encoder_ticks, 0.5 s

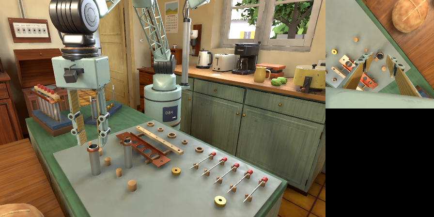R joints 40 47 71 0 62 -5, 749 -602 140, -1 0 -100, -56 -83 1, 55. Torso joints 38. Base. Camera 1318 -637 426, -85 41 -34, 44 90 0
2501,2578,2861,2043,2757,1989,55,38,0,0,2048

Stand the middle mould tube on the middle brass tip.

2501,2586,2874,2046,2731,1987,55,38,0,0,2048
